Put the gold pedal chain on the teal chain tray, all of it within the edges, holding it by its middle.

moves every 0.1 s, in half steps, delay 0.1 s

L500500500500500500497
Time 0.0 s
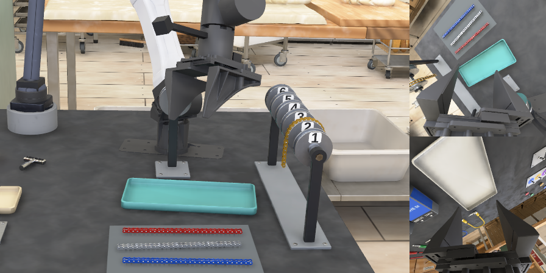C520 R326595503521590461596474491075 L499584503494586450436535568075

L501500498501504498500
L502498496502508492496
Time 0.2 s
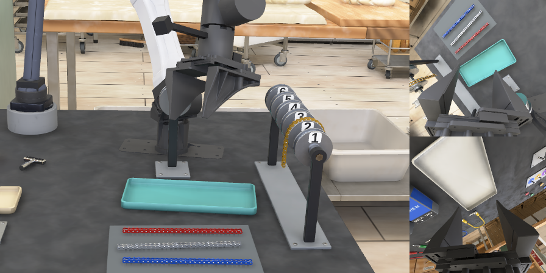C520 R326595503521590461596474491075 L498584503494586450436535568072

L505496496505516487500
L507492492506524481497
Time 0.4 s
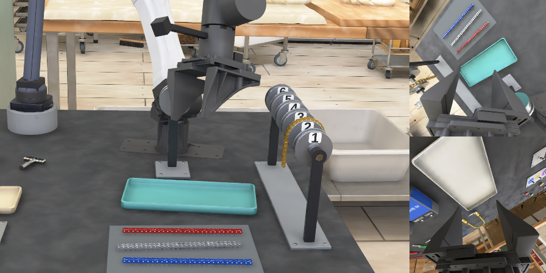C520 R326595503521590461596474491075 L499584503494587451438536570068

L508492490509530475500
L508492489511536472497
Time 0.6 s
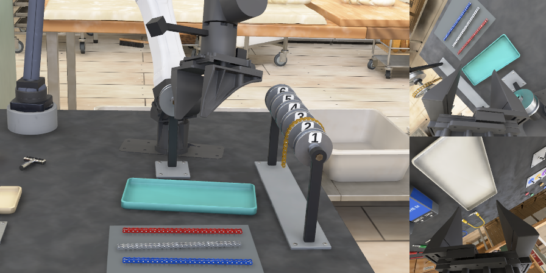C520 R326595503521590461596474491075 L499584502497589454449538577065

L513490489513542468500
L516490488516548467497
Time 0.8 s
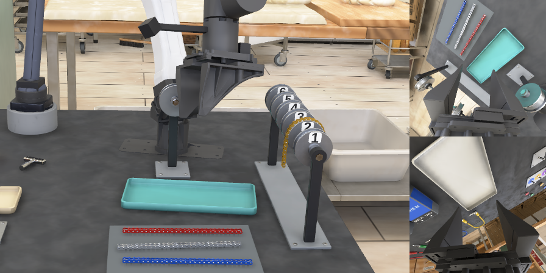C520 R326595503521590461596474491075 L500583500500590457463540584062

L517488489517550466500
L521490491518550467496
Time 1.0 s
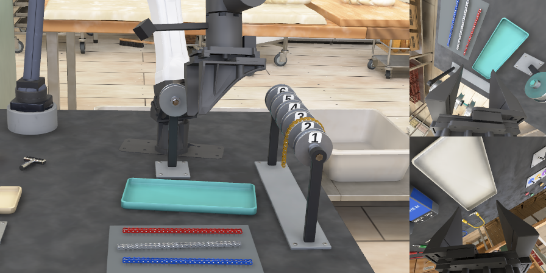C520 R326595503521590461596474491075 L502582499503592461477539589059

L523488492520552468500
L524488490522552469497
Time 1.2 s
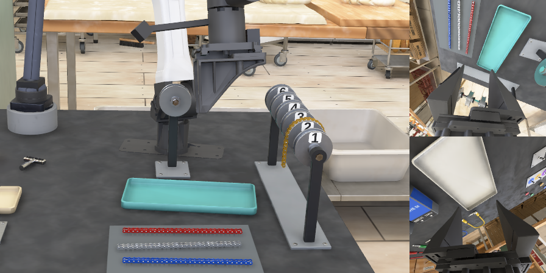C520 R326595503521590461596474491075 L504581498508593465497535594055

L524488490522552469500
L525488491523552471497
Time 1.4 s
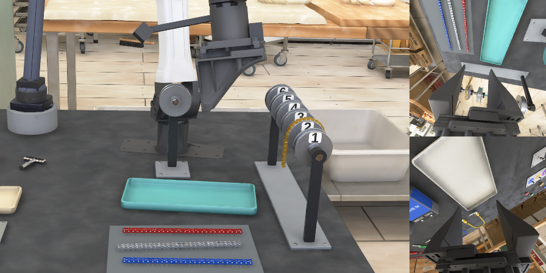C520 R326595503521590461596474491075 L507580497514595471522525594052

L527486492524552472500
L529486493524552472496
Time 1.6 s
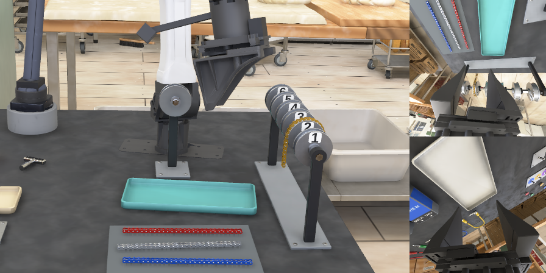C520 R326595503521590461596474491075 L509579496517595475536518591049

L529488493526552473500
L532488492527552476497
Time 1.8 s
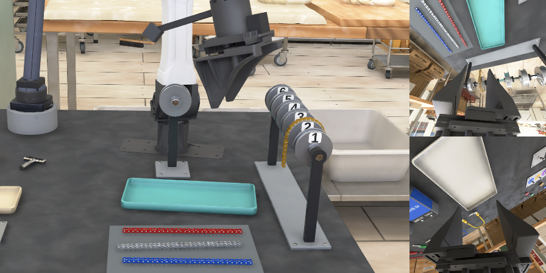C520 R326595503521590461596474491075 L511577496522595479553506584045

L532488492529552477500
L533488493529552477497
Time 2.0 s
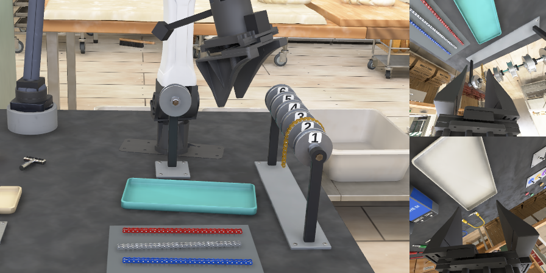C520 R326595503521590461596474491075 L515576495527595483567494574042

L531488494530552478500
L531488494532552479497
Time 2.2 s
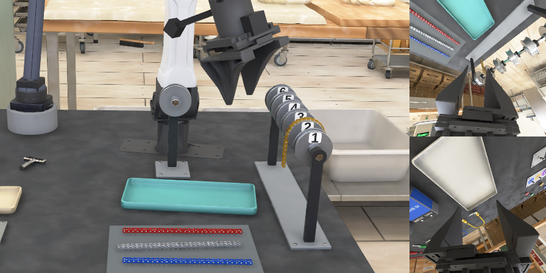C520 R326595503521590461596474491075 L518575494532594487578481559039

L531490494532552479500
L533490493534550480496
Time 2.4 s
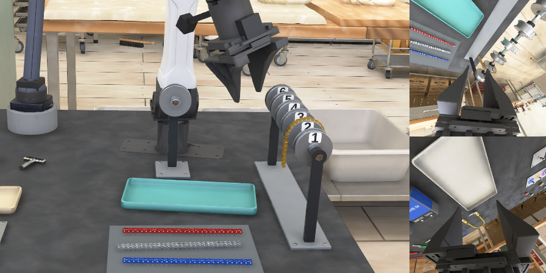C520 R326595503521590461596474491075 L522574493538592492587467537036

L533490493534548480500
L532490492536550481497
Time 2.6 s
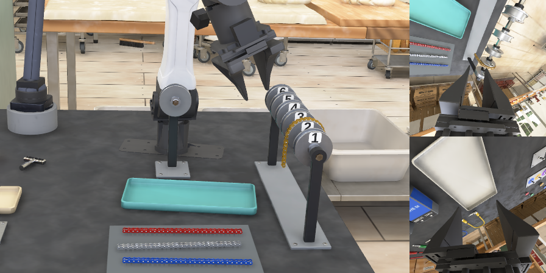C520 R326595503521590461596474491075 L524573493542591494589460523032

L531492494537550482500
L531492494537548482497
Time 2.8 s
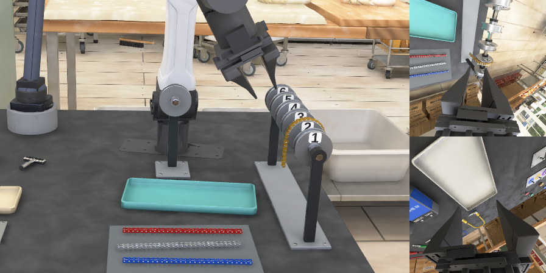C520 R326595503521590461596474491075 L528572492548587498587452497029

L531492494539548483500
L530494496541546484496
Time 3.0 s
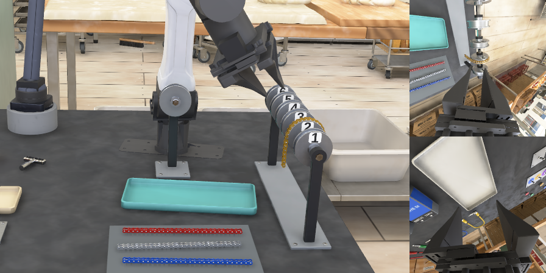C520 R326595503521590461596474491075 L531571492554584500582448477026

L528498495541546484500
L528498495544546483497
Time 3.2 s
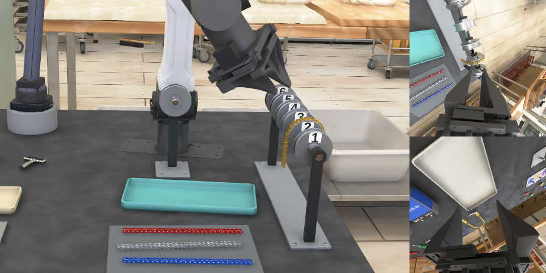C520 R326595503521590461596474491075 L534570491558581503574448457022

L526498494544544483500
L525498496543544485497
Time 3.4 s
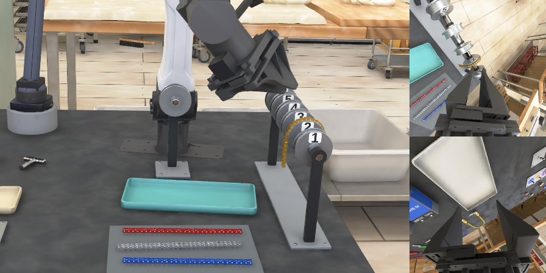C520 R326595503521590461596474491075 L537570491564577505563452439019

L523500496544542486500
L520498497545540484497
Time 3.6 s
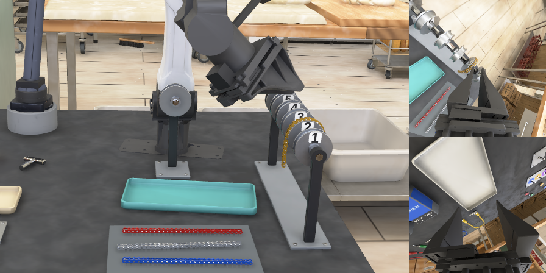C520 R326595503521590461596474491075 L539570490568573507550460423016

L518498496543538485500
L517498498542536486500
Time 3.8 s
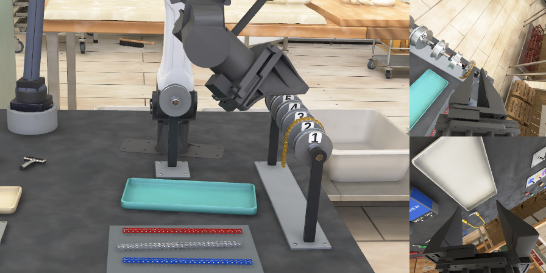C520 R326595503521590461596474491075 L541570490573568508537471412013

L513500498536530488500
L508500498531526490500
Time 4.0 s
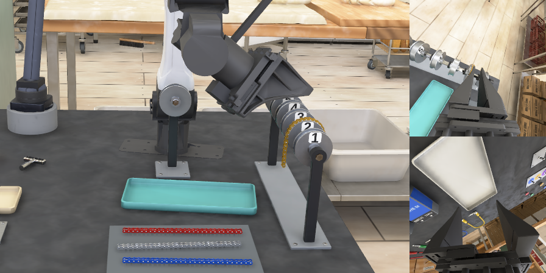C520 R326595503521590461596474491075 L543570490577564509525482405013

L507500499524520493500
L505500498519514494500
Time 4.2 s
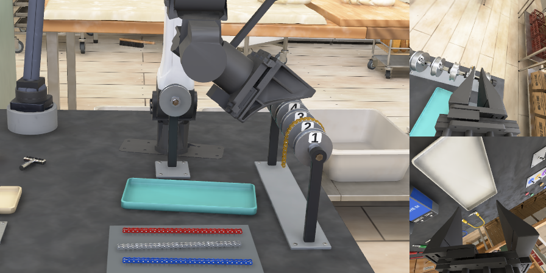C520 R326595503521590461596474491075 L544571489579561509519489402013

L501500498514510496500
L500500500509508496500
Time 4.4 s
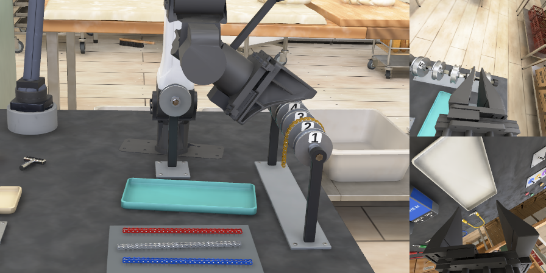C520 R326595503521590461596474491075 L544571489580559509513497401013

hold
L502498501
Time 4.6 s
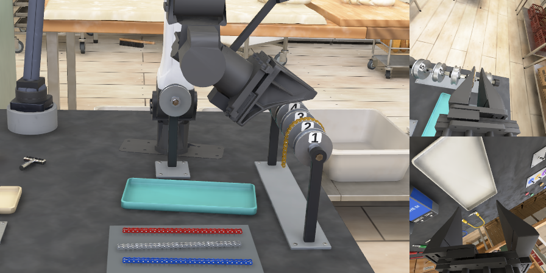C520 R326595503521590461596474491075 L544571489581558509511500401013

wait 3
L501504503
L499512506499502497500
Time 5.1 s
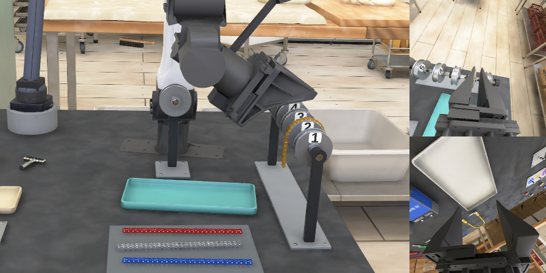C520 R326595503521590461596474491075 L544571489581558509510500401013

L499520506
L501524507501502498500
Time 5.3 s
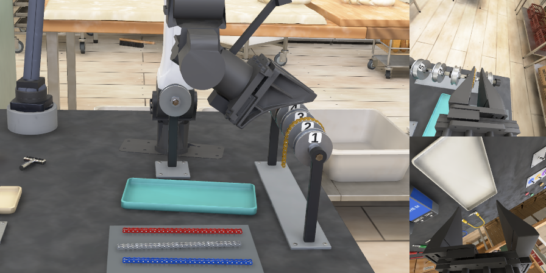C520 R326595503521590461596474491075 L544573489581558508510500400013

L498524504
L500522504
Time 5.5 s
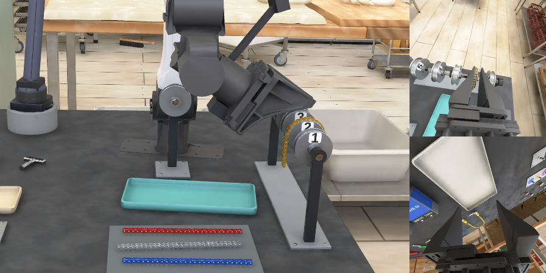C520 R326595503521590461596474491075 L544575490582557508509500400013

L501518503
L502516501
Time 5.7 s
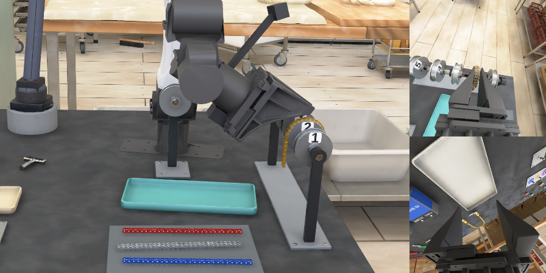C520 R326595503521590461596474491075 L544578490582557508509501400013

L498510499
L498506499501502498500
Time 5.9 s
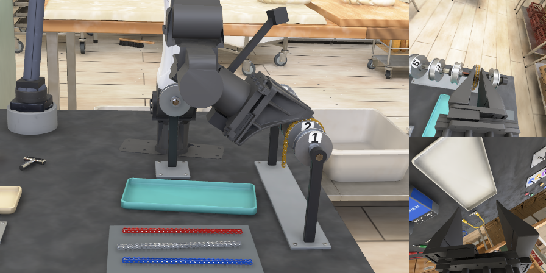C520 R326595503521590461596474491075 L544579491582557508509500400013

hold
hold
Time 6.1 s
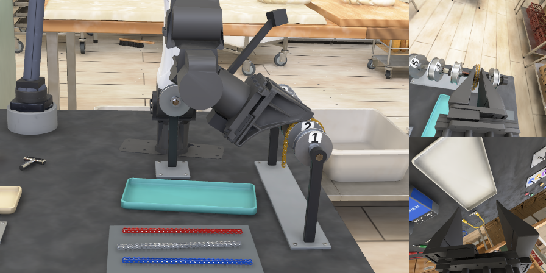C520 R326595503521590461596474491075 L544579490582557507509500400013

L498502499
L500498500500500500497
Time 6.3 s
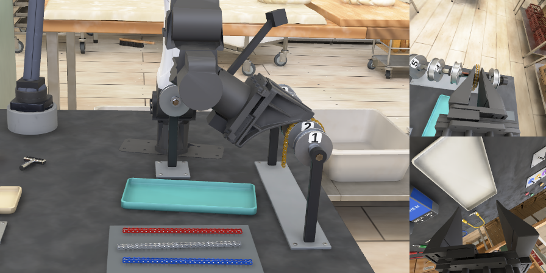C520 R326595503521590461596474491075 L544579490582556507509500400013

L500498500
L497498496499502502497
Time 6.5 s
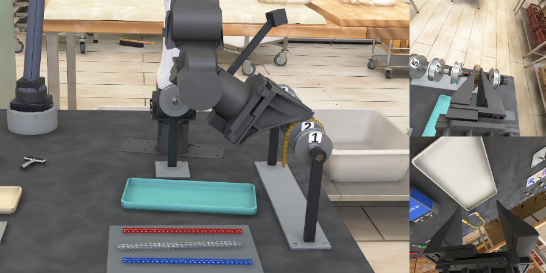C520 R326595503521590461596474491075 L544579491582556507509500400010

hold
hold
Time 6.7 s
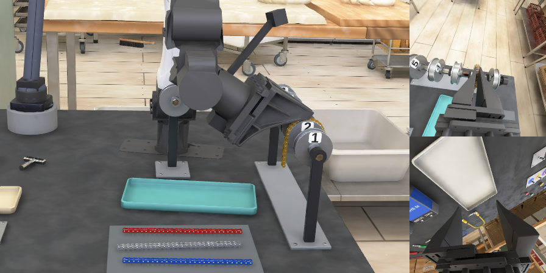C520 R326595503521590461596474491075 L544579491582557507508500400007

L498498499500500500500
L500498500500500500497
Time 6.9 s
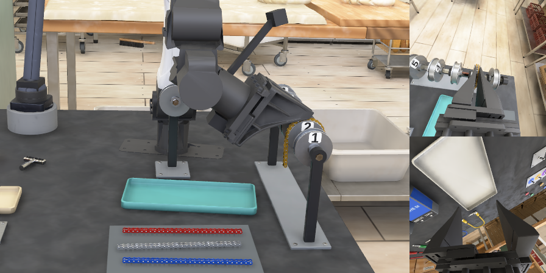C520 R326595503521590461596474491075 L544579490582557507508501400007

hold
hold
L499492497
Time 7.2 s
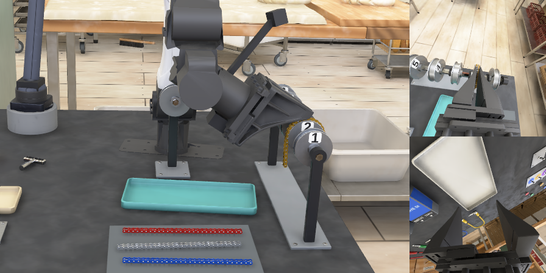C520 R326595503521590461596474491075 L544579491582557507508501400006

L499482497
L499466497
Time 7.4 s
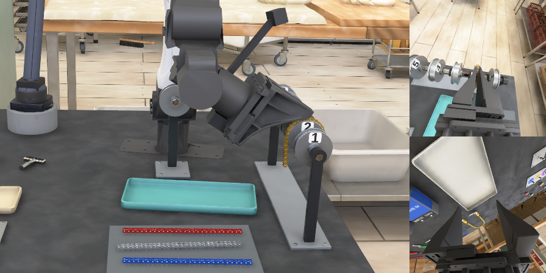C520 R326595503521590461596474491075 L544579491582557507508501400006

L500450500
L498432499497504501500
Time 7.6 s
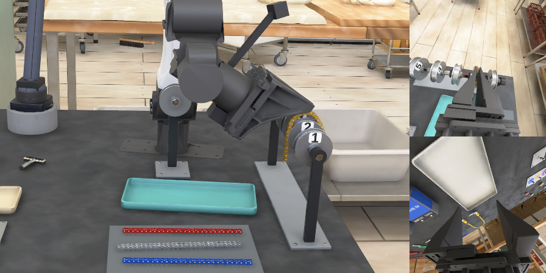C520 R326595503521590461596474491075 L545577490582557508509501400006

L497416501
L480404507498504499500
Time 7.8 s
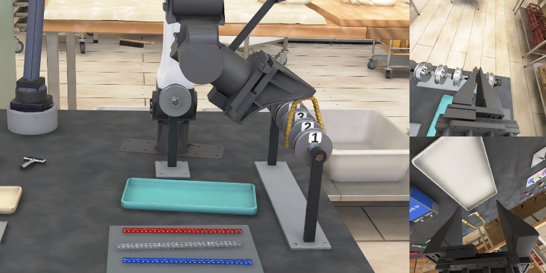C520 R326595503521590461596474491075 L544571490582557507508501400006

L462408520498506499500
L435446535496514498500
